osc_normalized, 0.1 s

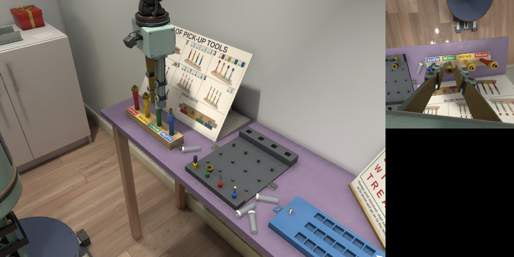R 559 -263 130, 0 0 -100, 23 97 0, 31. Camera 74 -961 637, 54 59 -59, 74 -67 1

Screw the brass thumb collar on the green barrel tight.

[0.000, 0.000, 0.000, 0.000, 0.000, 0.065, 0.57]
